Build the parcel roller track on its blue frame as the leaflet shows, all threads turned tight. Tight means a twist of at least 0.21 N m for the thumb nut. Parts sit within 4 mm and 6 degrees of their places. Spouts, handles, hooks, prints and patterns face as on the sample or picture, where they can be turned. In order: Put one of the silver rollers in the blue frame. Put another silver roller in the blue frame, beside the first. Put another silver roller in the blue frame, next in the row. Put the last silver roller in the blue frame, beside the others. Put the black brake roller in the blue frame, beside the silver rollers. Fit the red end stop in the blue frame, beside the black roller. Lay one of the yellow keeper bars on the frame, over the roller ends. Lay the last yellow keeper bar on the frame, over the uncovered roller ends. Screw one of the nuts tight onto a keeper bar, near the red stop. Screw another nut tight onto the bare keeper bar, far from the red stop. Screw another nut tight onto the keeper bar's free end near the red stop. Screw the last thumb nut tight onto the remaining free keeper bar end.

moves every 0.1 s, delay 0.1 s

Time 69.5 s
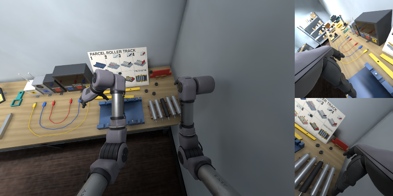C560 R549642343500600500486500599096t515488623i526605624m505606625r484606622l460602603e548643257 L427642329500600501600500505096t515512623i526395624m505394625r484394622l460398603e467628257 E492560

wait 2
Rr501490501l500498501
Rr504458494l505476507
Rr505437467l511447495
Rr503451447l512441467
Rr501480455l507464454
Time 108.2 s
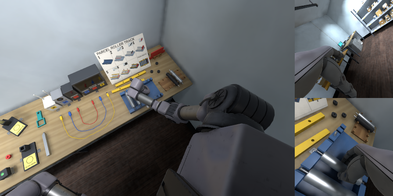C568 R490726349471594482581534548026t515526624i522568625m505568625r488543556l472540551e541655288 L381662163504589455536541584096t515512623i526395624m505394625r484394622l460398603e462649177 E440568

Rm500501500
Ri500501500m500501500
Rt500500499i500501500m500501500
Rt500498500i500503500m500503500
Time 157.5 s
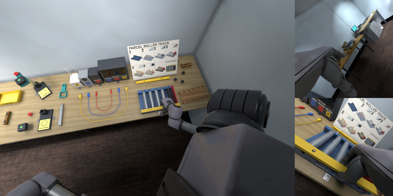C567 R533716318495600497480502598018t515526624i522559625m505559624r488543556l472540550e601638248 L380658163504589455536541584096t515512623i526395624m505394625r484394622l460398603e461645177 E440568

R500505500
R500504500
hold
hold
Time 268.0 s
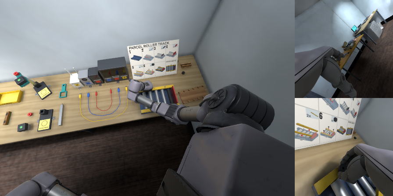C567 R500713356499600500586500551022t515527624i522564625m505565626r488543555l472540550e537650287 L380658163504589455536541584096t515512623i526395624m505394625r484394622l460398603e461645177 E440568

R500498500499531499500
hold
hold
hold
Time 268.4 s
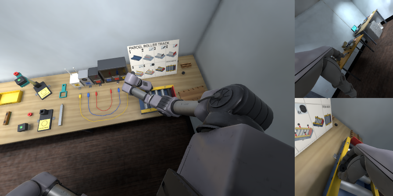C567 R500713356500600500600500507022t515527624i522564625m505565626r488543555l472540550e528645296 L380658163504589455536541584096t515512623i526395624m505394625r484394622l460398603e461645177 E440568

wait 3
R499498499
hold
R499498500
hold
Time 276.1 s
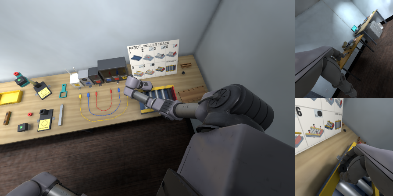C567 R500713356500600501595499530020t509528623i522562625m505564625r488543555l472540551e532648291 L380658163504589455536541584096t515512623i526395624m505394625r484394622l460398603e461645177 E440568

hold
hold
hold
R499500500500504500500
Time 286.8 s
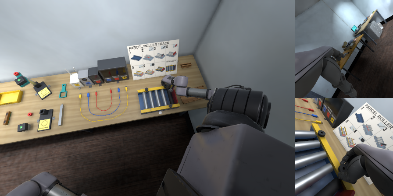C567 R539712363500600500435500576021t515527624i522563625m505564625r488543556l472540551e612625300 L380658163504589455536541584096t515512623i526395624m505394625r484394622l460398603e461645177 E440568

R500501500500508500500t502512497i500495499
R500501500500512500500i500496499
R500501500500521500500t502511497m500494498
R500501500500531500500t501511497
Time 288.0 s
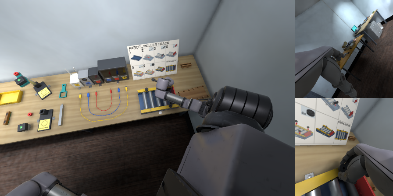C567 R539712363499600500571500571021t514527624i522563625m505564625r488543556l472540551e581647291 L380658163504589455536541584096t515512623i526395624m505394625r484394622l460398603e461645177 E440568

R499501499499551499500
R499500499500543499500
R499500499500527500500
hold
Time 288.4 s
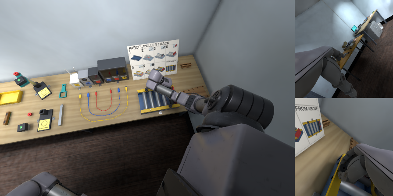C567 R540712364500600500600500507022t514528624i522563625m505565626r488543556l472540551e566647300 L380658163504589455536541584096t515512623i526395624m505394625r484394622l460398603e461645177 E440568

R499501499499502500500
hold
hold
R499501499500498501500t501507499i500496499m500494498
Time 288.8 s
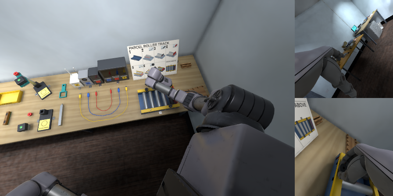C567 R540712364500600500600500498022t515528624i522564625m505565626r488543556l472540551e564647302 L380658163504589455536541584096t515512623i526395624m505394625r484394622l460398603e461645177 E440568

R499501499500495501500t500502500i500499500m500498500
R499501499500492500500t500499500i500501500m500501500
R499501499500487500500
R499501500500478500500i500501500m500501500
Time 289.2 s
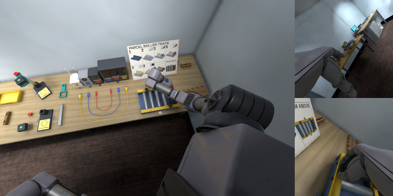C567 R540712363500600500600500504023t515527624i522565625m505566626r488543556l472540551e565647301 L380658163504589455536541584096t515512623i526395624m505394625r484394622l460398603e460645177 E440568

R499500500500468501500t500499500m500501500
R499500500500457501500t500497500i500502500m500503500
R500501499501448500500t499496500i500503500m500503500
R499501499501443500500t500498499i500502499m500503499
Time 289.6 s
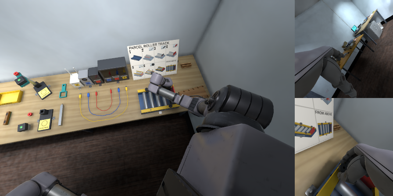C567 R539712364500600499583500556029t515525624i522568626m505569626r488543556l472540551e578648292 L380658163504589455536541584096t515512623i526395624m505394625r484394622l460398603e461645177 E440568

R500500499500443501500t499500500i500503500r500499503l500499503
R500499500500441501500t500501501i500502500r500499505l501498505
R500499500500443501500t500500501r500499506l501498506
R500500499500441501500r500499506
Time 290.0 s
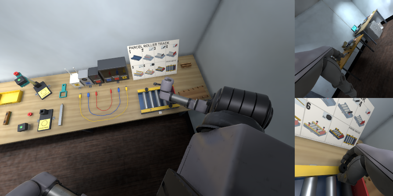C567 R539713363501600500526500597032t514523624i523570625m505571625r488542559l473539554e594642289 L380658163504589455536541584096t515512623i526395624m505394625r484394622l460398603e461645177 E440568

R500500500500444502500r500499505l500499503
R501499500500448502500
R501499500500453501500
R501499500499459501500m500499500l500500501
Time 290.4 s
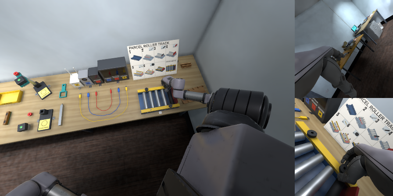C567 R539713362501600500448500585033t515523624i523571625m505571625r489540565l473537559e610629297 L380658163504589455536541584096t515512623i526395624m505394625r484394622l460398603e460645177 E440568

R501500501499464501500
R501500502499468500500r500500501
R500500501500470500500
R500499500500469500500
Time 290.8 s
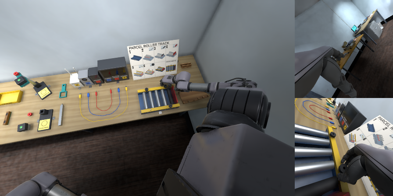C567 R539713362500600500411500547032t515523624i523571625m505570625r489540566l473537560e612619308 L380658163504589455536541584096t515512623i526395624m505394625r484394622l460398603e460645177 E440568

R501499500500469500500
R500499500499468500500
R500499500499467500500
R499499500499460500500
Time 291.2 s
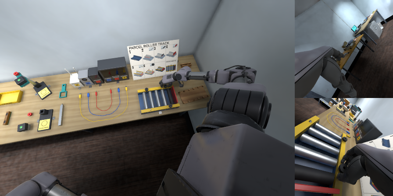C567 R540713362500600501400500504032t515523624i523571625m505570625r489540566l473537560e608613320 L380658163504589455536541584096t515512623i526395624m505394625r484394622l460398603e461645177 E440568

R500499500499450500500
R500499500499443500500
R501499500499442499500
R501500500499441499500
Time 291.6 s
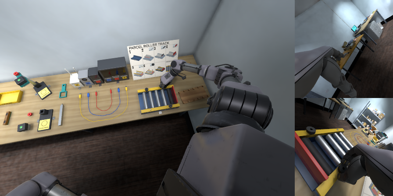C567 R540713362499600501419500442032t515523624i523571625m505570625r489540566l473537560e596620324 L380658163504589455536541584096t515512623i526395624m505394625r484394622l460398603e461645177 E440568

R501500500500442499500
R501500500500446498500
R501499501500452498500
R500499501499469498500
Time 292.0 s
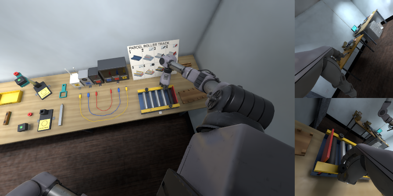C567 R540713363498600501487500401032t515523624i523571625m505570625r489540566l473537560e575631324 L380658163504589455536541584096t515512623i526395624m505394625r484394622l460398603e461645177 E440568

R501499500500487497500
hold
R501500500
hold
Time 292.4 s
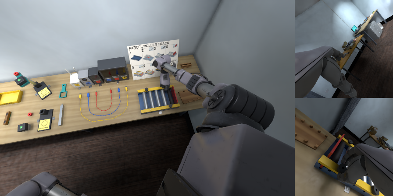C567 R540712363500600500515500401032t515523624i523571625m505570625r489540566l473537560e568634322 L380658163504589455536541584096t515512623i526395624m505394625r484394622l460398603e461645177 E440568

R500500500500500500500t500501500i500499500m500499500
R501500500500502500500t500505500i500496500m500496500
R501500500500504500500t500505500i500495500m500495500
R501500500500508500500t501500500i500495500m500495500
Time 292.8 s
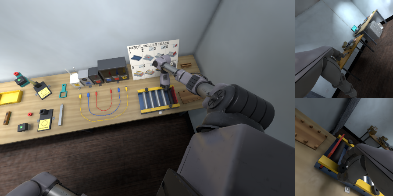C567 R540712363500600500514500401030t515524625i522569625m505569625r489540566l473537560e568634322 L380658163504589455536541584096t515512623i526395624m505394625r484394622l460398603e461645177 E440568

R501500499500511500500t501499500i500495500m500495500
R501500499500520500500i500495500m500495500
R500500500500529500500i499495500m500501500
R500500501500542500500t500505499i500499499m500499499
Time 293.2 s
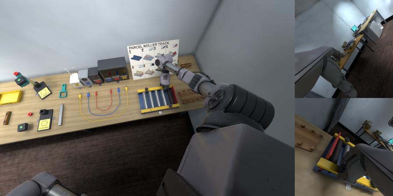C567 R540713362500600500496500400025t515524625i522563626m505563626r489540566l473537560e572632323 L380658163504589455536541584096t515512623i526395624m505394625r484394622l460398603e461645177 E440568

R499500501500551500500t501510498i500497498m500496498r500500498l500500498
R499499501500557501500t501513497i500495498m500493498r500500497
R499499501501559501500i499494498r500500497l500500497
R499499501501558501500r500500497
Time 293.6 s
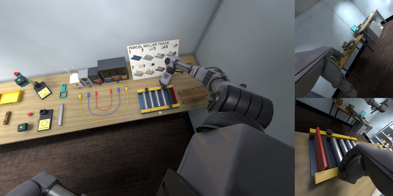C567 R540713362501600500434501425022t515526624i522563625m505564625r489540565l473537558e590624324 L380658163504589455536541584096t515512623i526395624m505394625r484394622l460398603e460645177 E440568

R500500501500556501500m500493497r500500497l500500498
R500500501500549501500r500500497l500500498
R500499501501539500500r500500497l500500498
R500499501501533500500
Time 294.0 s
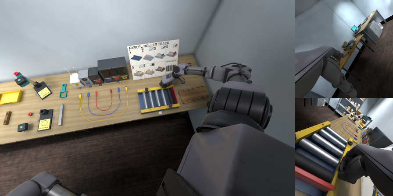C567 R540713362501600499400501493022t515527624i522563625m505564625r489541561l473537555e606613322 L380658163504589455536541584096t515512623i526395624m505394625r484394622l460398603e461645177 E440568

R501500501501531501500r500501497l500501498
R500499501501530501500
R500499501501531500500
R500499501501531500500r500501499l500501498
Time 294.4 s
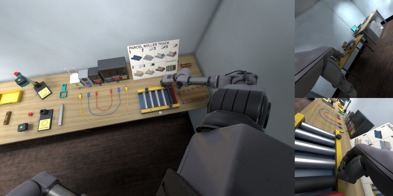C567 R539713362500600499407501537022t515527624i522563625m505564625r488541557l473538553e612616312 L380658163504589455536541584096t515512623i526395624m505394625r484394622l460398603e461645177 E440568

R500499501501533500500
R500499501501539500500
R500499501501545499500
R500499501501550499500r500501499l500501500
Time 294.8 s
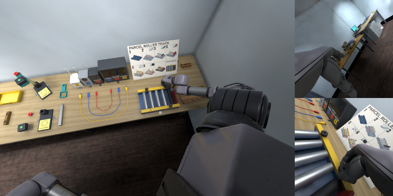C567 R539713363500600499436501577022t515527624i522563625m505565625r488542556l472539551e611625300 L380658163504589455536541584096t515512623i526395624m505394625r484394622l460398603e461645177 E440568

R500499501501555499500
R500499501501557499500
R500499501501560499500
R501498500501559499500
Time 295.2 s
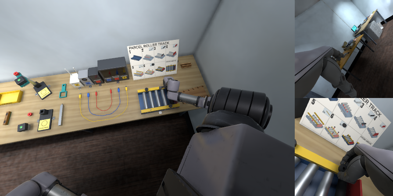C567 R539713363499600499506501600022t515527624i522563625m505565625r488543555l472540551e600639290 L380658163504589455536541584096t515512623i526395624m505394625r484394622l460398603e461645177 E440568

R501498500500558499500
R500498500500559498500
R500498500499559498500
R500498499499555499500
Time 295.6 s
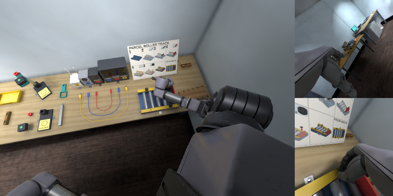C567 R540713364499600500578501563022t515527624i522563625m505564625r488543555l472540551e579647292 L380658163504589455536541584096t515512623i526395624m505394625r484394622l460398603e461645177 E440568

R500498499500548499500
R499498499500532499500
R499498500499516499500
hold
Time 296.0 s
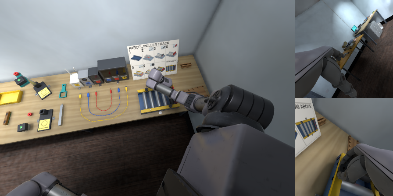C567 R540713363499600501600501502022t515527624i522563625m505565625r488543555l472540551e566647301 L380658163504589455536541584096t515512623i526395624m505394625r484394622l460398603e461645177 E440568

hold
R499498499500497500500t500509498i500495499
R499498500500494500500t500504499i500498499m500497499
R499498500500491500500t500499500i500500499m500501500
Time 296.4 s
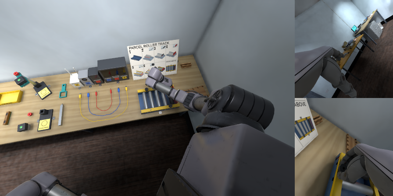C567 R540713363500600500600500499022t515527624i522563625m505564625r488543555l472540551e565647302 L380658163504589455536541584096t515512623i526395624m505394625r484394622l460398603e461645177 E440568

R499498500500488500500i500501500
R499499500500479500500t500499500
R499500500500468500500t500499500i500501500m500501500
R499501499500456500500t500498500i500501500m500502500
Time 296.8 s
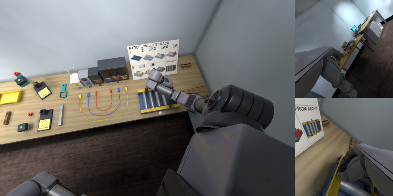C567 R540712364500600500598500519025t516526624i522565625m505566626r488543555l472540551e568648299 L380658163504589455536541584096t515512623i526395624m505394625r484394622l460398603e461645177 E440568

R499501499500447500500t500496500i500503500m500504500
R500500499500443500500
R500500499500442501500t500499500i500502500r500500501
R500500500500443501500i500502500r500498505l500499504
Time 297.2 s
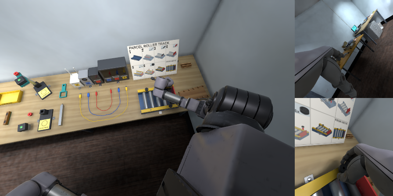C567 R539712363501600499562500578032t516522624i522568625m505570626r488543555l472540551e583647290 L380658163504589455536541584096t515512623i526395624m505394625r484394622l460398603e461645177 E440568

R500500499500441501500i500502500r500499505
R500499499500441502500r500499505l500499505
R500499499500443502500r500499505l500499504
R501500500500449501500r500499504l500499504
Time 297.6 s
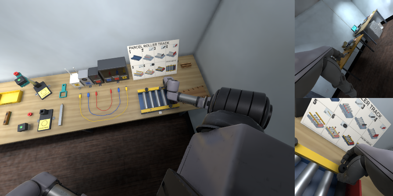C567 R539712363501600500483501599033t516523624i523570625m505570626r488542561l473539555e604635292 L380658163504589455536541584096t515512623i526395624m505394625r484394622l460398603e461645177 E440568

R501500500500454501500r500499503
R501500500499459501500r500499502
R501499501499463501500
R500499501499468501500
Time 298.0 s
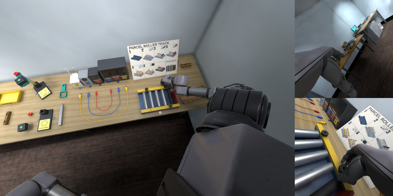C567 R539712362501600500425500566033t516523624i523570625m505570626r489540565l473538559e612623303 L380658163504589455536541584096t515512623i526395624m505394625r484394622l460398603e461645177 E440568

R501500500500469500500
R501500500500469500500
R501499500499470500500
R500499500499468500500
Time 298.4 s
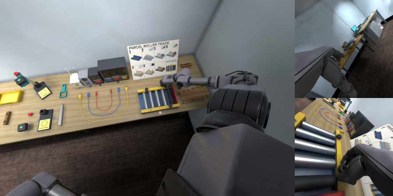C567 R540713362500600501404500526033t516523624i523570625m505570626r489540566l473538559e611614315 L380658163504589455536541584096t515512623i526395624m505394625r484394622l460398603e461645177 E440568

R500499500499468500500
R499499499499459500500
R500499500499449500500
R500499500499443500500
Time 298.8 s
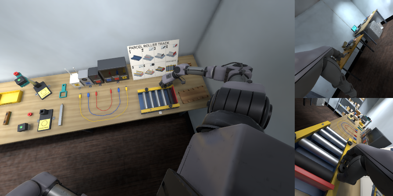C567 R540712362500600501403500478033t516523624i523570625m505570626r489540566l473538559e604613323 L380658163504589455536541584096t515512623i526395624m505394625r484394622l460398603e461645177 E440568

R501500500499441500500
R501500500499441499500
R501500500500442498500
R500500500500447498500
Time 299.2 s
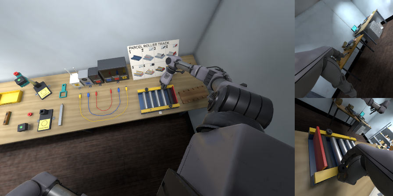C567 R540712363498600501451500413033t516523624i523570625m505570626r489540566l473538559e585626325 L380658163504589455536541584096t515512623i526395624m505394625r484394622l460398603e461645177 E440568

R501500500500454498500
R500500500499470498500
R501499500500487498500
R501499500500497498500
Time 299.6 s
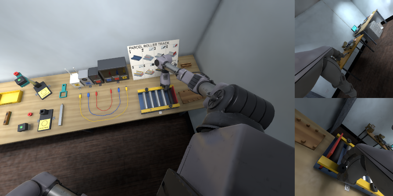C567 R540712363498600500512500401033t516523624i523570625m505570626r489540566l473538559e569633323 L380658163504589455536541584096t515512623i526395624m505394625r484394622l460398603e461645177 E440568

hold
hold
R500500499500503499500t499501500m500498499
R501501499500505500500t499504500i500496500m500495499
